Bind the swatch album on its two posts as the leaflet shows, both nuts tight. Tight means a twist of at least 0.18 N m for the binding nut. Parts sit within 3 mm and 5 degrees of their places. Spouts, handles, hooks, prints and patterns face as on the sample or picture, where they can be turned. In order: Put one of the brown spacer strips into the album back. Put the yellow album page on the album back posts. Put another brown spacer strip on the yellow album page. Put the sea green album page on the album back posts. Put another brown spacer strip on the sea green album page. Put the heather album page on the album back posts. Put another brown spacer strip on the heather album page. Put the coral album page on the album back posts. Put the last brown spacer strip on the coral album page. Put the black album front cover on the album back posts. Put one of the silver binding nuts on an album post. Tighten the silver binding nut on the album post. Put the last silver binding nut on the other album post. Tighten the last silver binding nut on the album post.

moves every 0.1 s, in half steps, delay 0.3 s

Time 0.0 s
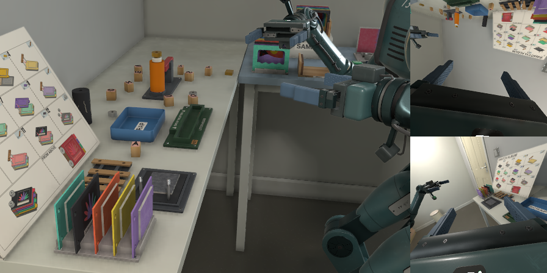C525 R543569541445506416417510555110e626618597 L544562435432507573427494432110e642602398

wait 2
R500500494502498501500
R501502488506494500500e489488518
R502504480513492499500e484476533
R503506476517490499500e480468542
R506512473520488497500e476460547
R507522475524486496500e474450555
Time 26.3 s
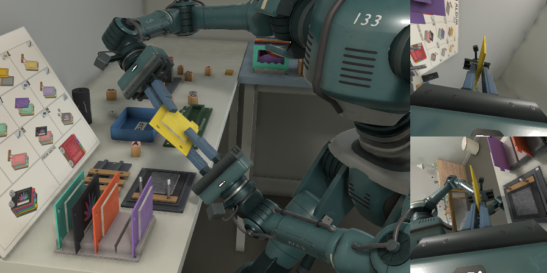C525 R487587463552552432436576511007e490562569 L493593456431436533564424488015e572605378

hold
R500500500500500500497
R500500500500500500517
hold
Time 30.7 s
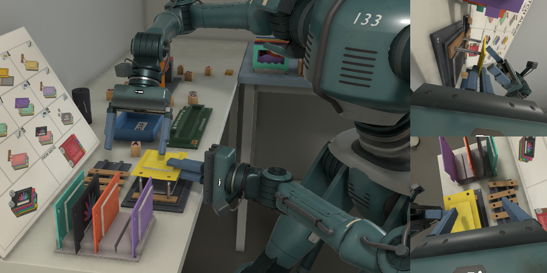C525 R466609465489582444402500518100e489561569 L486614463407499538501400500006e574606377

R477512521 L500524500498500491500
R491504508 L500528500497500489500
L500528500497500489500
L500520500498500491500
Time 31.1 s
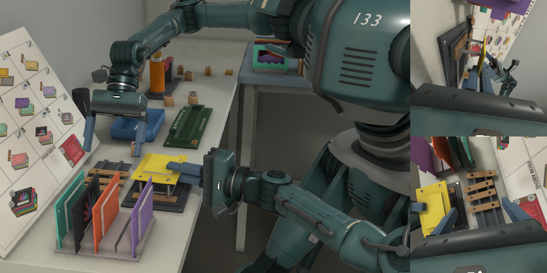C525 R454615475488582444402500521100e493561573 L486617463408501538499400500006e575606377

L500512500500500494500
L500506500
R500500500
hold
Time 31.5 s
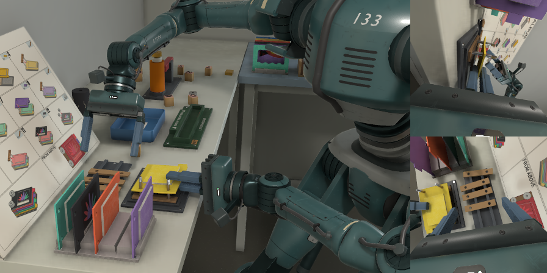C525 R453616476488582444402500521100e493561574 L486622463408509538491400502006e574606377

R500500500500502500500
hold
hold
L500498500500500500510
R500502500 L500496500500500500505
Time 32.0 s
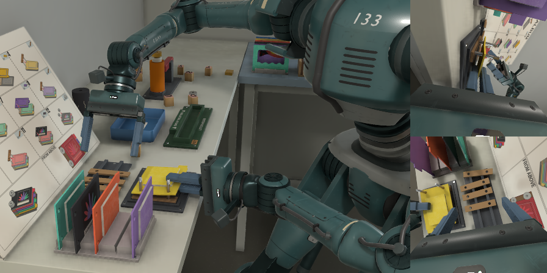C525 R453616476488582444402500521100e493561574 L486623463408510538490401502006e574606377

R499506498500498500500 L506498500
R500512494 L514500502
R499518489500496500500 L529500506
R499526487 L541498510
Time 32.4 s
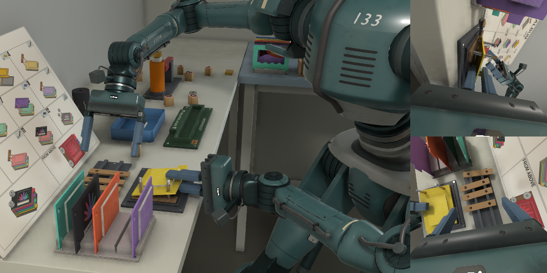C525 R453616476488582444402500522100e493561574 L486622463408510538490401502011e574606377

R499528489500496500500 L545498511
R500526494 L542496512500500500512e516506496
R499524498 L533496507499500502500e513504498
R500522500 L523496500500500506500e515506498
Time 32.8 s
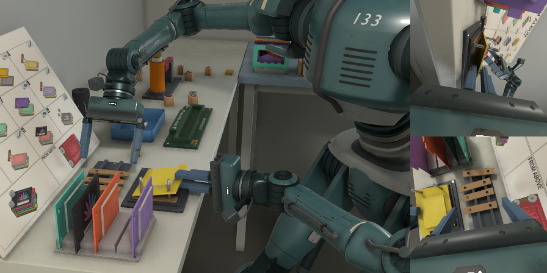C525 R453620474489582444402500520100e492563572 L492622464408510538490401502011e577607377

R500516500 L517494492502500513500e523508498
R500510500500500500487 L513490485505500520500
R500504500 L513486477504500528500
L516484473503498532500
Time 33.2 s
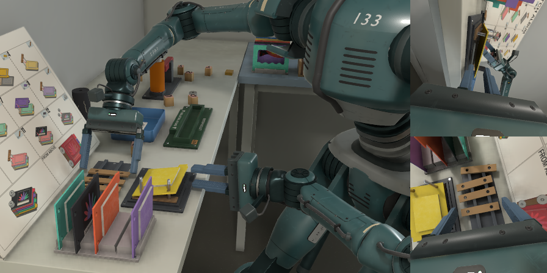C525 R452625473490582443402500518100e491565570 L499621466408508538492400502023e580608376

L518482472505498535500
R500500500499500502497 L518482472507500535500
L519484476505502533500
R500498500 L516486482503500526500
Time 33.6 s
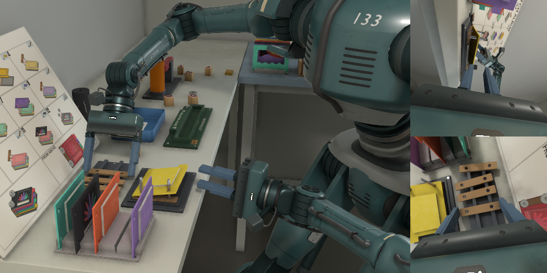C525 R452626473490582443402500518089e491565570 L502618461408489537511401499023e587610375

R500484500 L510490488501500517500
R501464498 L504494495502500509500
R506440493
R513426489e498476501 L500498500
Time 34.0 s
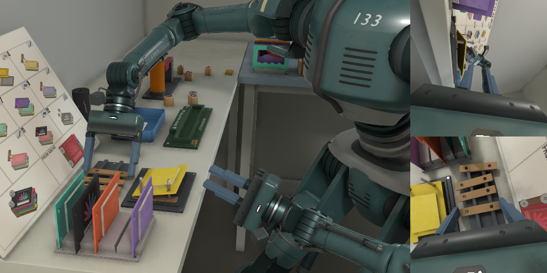C525 R452626473489582443402500518089e491565570 L506615456413467536533406495023e590609373

R534442476e494476498
R552470463e491494489
R571490449501498498500e484506477
R581496442 L500500500
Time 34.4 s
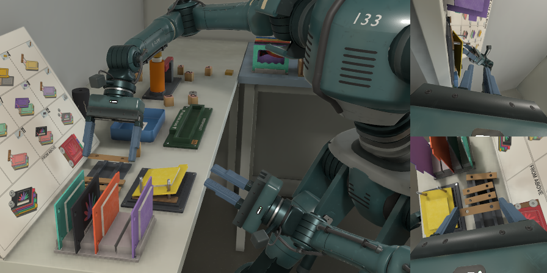C525 R454615472489582443402499518089e491561571 L506614455414463535537407494023e589609373

R579500443500498500500
R568502451500498500500
R550506464500498500500
R531510478
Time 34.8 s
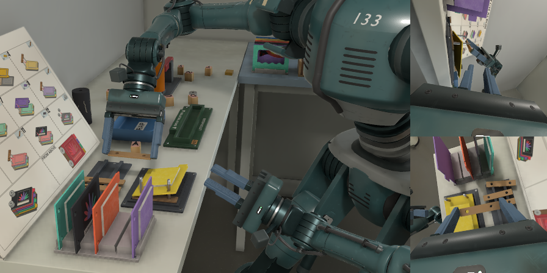C525 R468611462490582444402500518089e488561567 L506614455414463535537407494023e589609373

R515514490
R505514497
R500508500
hold
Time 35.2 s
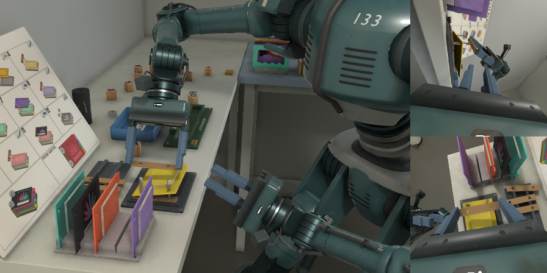C525 R479612454490582444401499517089e484564560 L506614455414463535537407494023e589609373

hold
R499502496
R498504491
R498504485
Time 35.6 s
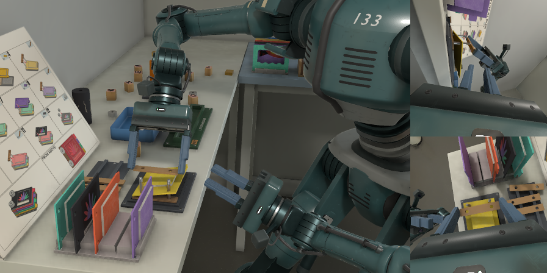C525 R480614453490582443401500516089e484565560 L506614455414463535537407494023e589609373

R499504481
R498504485
R498504491
R499504498
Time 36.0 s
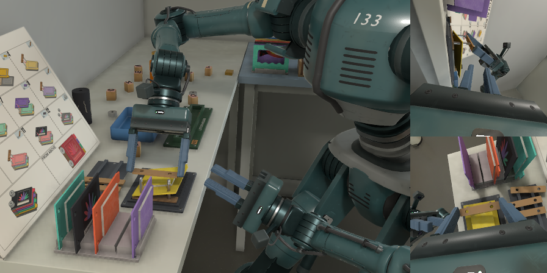C525 R479614451490582443401500516089e483566558 L506614455414463535537407494023e589609373

R500506500
R500512500
R500518500
R502524501
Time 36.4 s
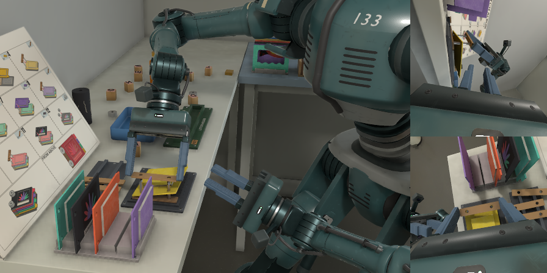C525 R479615449490582443401500516089e482567556 L506614455414463535537407494023e589609373

R502530501
R500530500e501506498
R500526500
R500518500
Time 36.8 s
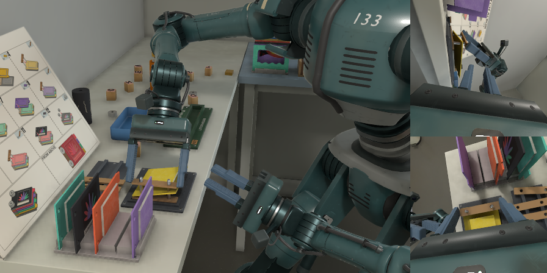C525 R479620449490582444401500516089e483568556 L506614455414463535537407494023e589609373

R500510500
hold
hold
R499504502500500500511
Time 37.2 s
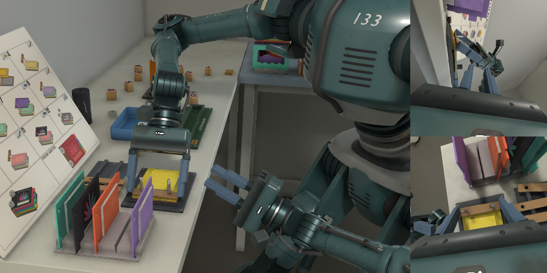C525 R479624449490582443401500516089e483570555 L506614455414463535537407494023e589609373

hold
R500502500501500498500
R500500500
R500490500
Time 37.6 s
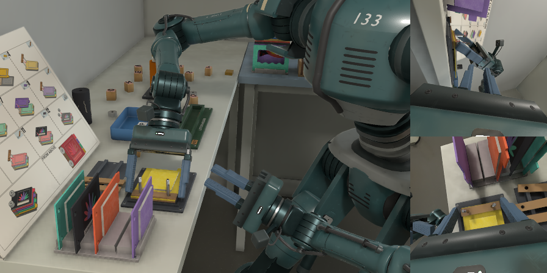C525 R480625449490582443401499516098e483570555 L506614455414463535537407494023e589609373

R500478500
R500452500
R500422500
R496410499
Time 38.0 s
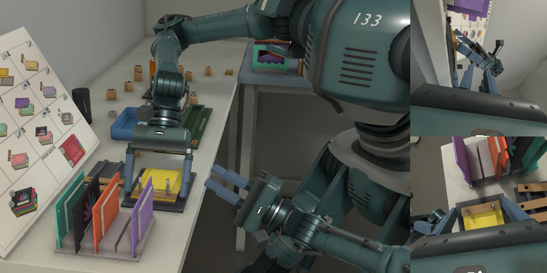C525 R479624449491582443401500516100e483570555 L506614455414463535537407494023e589609373

R493412496
R480434490500500500460
R461462483500500500460e489480480
R436484476500500500460e487490471
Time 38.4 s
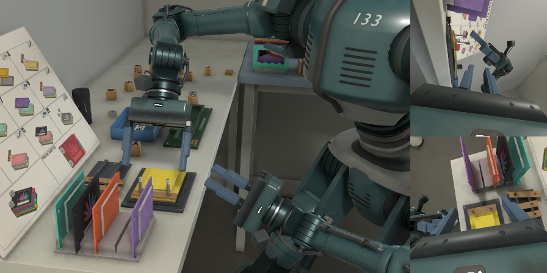C525 R479607449490582443401500516100e482565556 L506614455414463535537407494023e589609373

R416496468500500500460e485496465
R408500464500500500460
R408500464500500500460
R421500469500500500460
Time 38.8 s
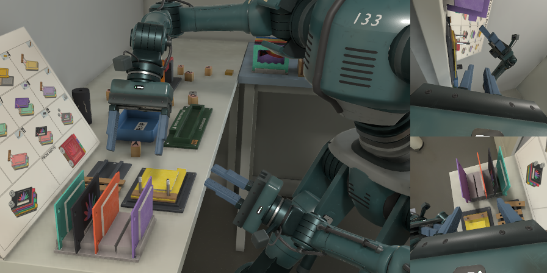C525 R469600445491582443401500516075e480560552 L506614455414463535537407494023e589609373

R442502477500502500467
R465500486
R483500495499500502500
hold
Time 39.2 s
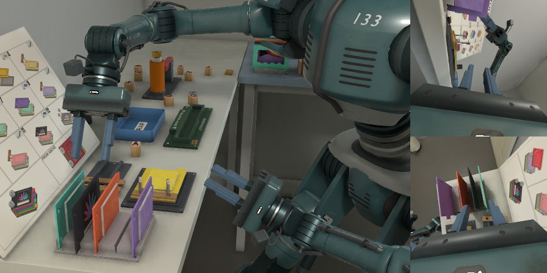C525 R451600438492582444401501516039e476561542 L506614455414463535537407494023e589609373

R500500500
hold
hold
R501504498
R501510496
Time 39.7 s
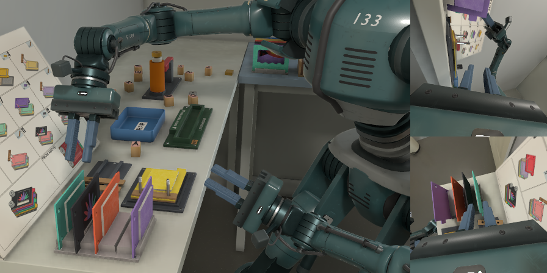C525 R447600437491582443401500516020e476561539 L506614455414463535537407494023e589609373

R502518492
R503524490
R501530488
R501532488
R499532487
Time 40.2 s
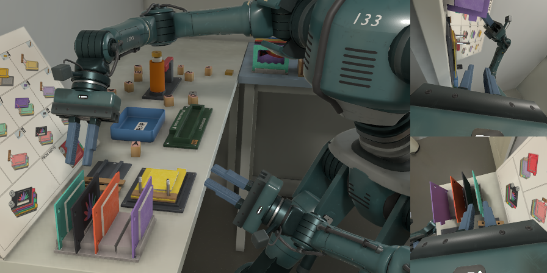C525 R448602436491582443401500516020e476562539 L506614455414463535537407494023e589609373

R499530489
R498524491
R500516494
R499506498
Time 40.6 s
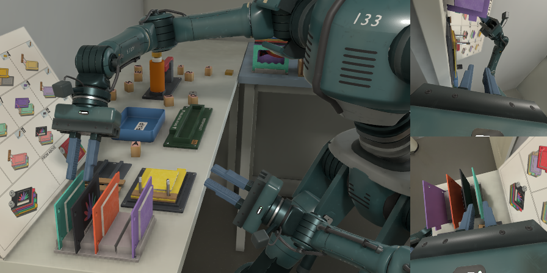C525 R448608433491582443401500516020e476565536 L506614455414463535537407494023e589609373

hold
hold
R500500500499500502487
hold
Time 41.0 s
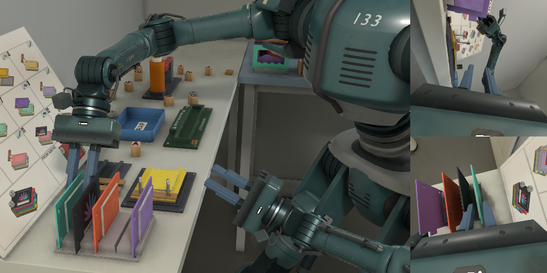C525 R448612432491582443401500516020e476567535 L506614455414463535537407494023e589609373

hold
hold
R500498500
R500490500
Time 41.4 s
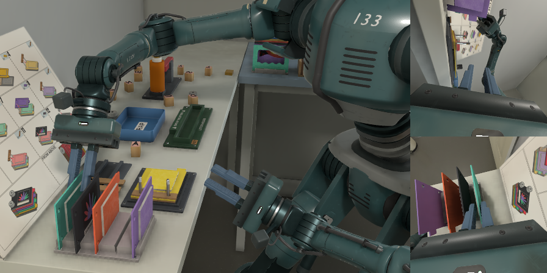C525 R448612432490582443401499516008e476567535 L506614455414463535537407494023e589609373

R500476500
R500456500
R500438500
R500422500
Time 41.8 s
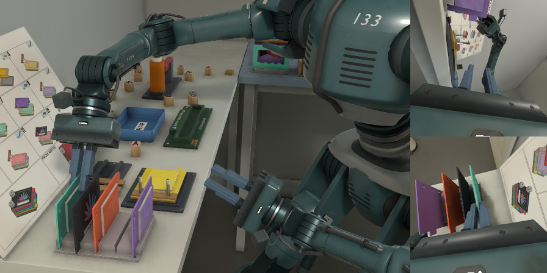C525 R448611432490582443401499516007e476566535 L506614455414463535537407494023e589609373

R500416500501500498500
R503424503499500496500
R509440507500500494500e498470501
R520464516497502489500e501482517
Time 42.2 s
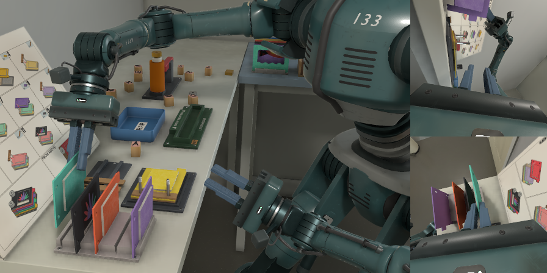C525 R448599432490582443401499516007e475561535 L506614455414463535537407494023e589609373

R533484524495502480500
R546498536496500472500
R554504543495498465500
R558506546494500463500
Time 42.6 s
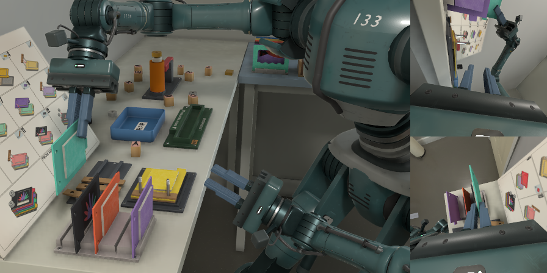C525 R450586434494582442402504517007e475555536 L506614455414463535537407494023e589609373

R558506546494500463500 L500498500499500502500
R560504546494500463500 L498492499500500506500
R560504546494500463500 L497484497502500509500
R560504546494500463500 L497476497502500513500
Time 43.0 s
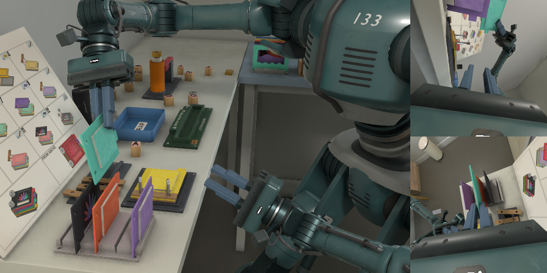C525 R461586442513578439405528516007e477558546 L506614455414463535537407494023e589609373

R558504546494500463500 L497470497503500518500
R556502545493500465500 L495466496503500520500
R553502542495498467500 L495464495504500522500
R545502533496498472500 L495466495504500522500
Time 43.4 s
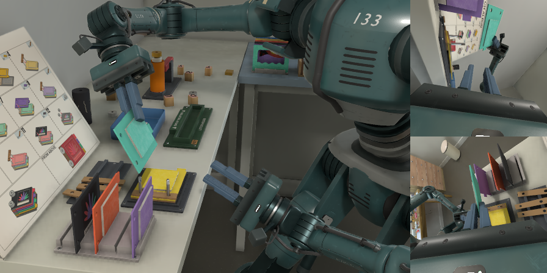C525 R474587452533569436417554514007e482562557 L506611454417457535543410493023e588609373

R532500526496500478500 L495468496503502520500e477494502
R518500516498500487500 L497474497502502515500e479492500
L499482498501500511500
R502500501 L498490499
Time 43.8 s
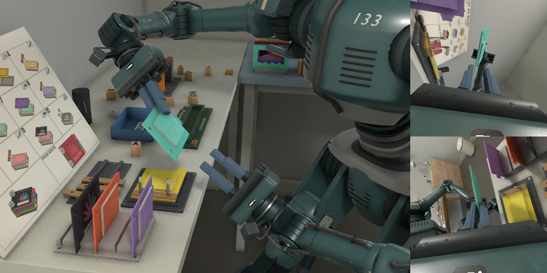C525 R485587461549556433432572511007e488564566 L505603453424444533557418491023e585609375

L498494499501500502500
hold
hold
hold
